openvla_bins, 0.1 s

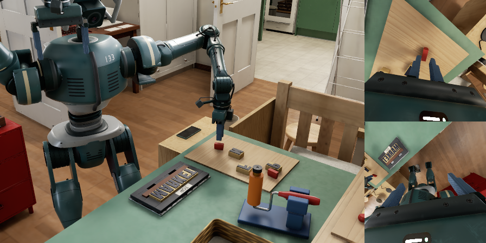R -319 -187 1047, -1 90 44, -88 20 -42, 110. L 147 55 1516, 0 90 43, 29 -41 87, 23. Base. Camera 1627, 1 -90 -44

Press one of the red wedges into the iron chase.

128 128 128 128 128 128 255 127 134 130 128 127 128 52 128 128 128
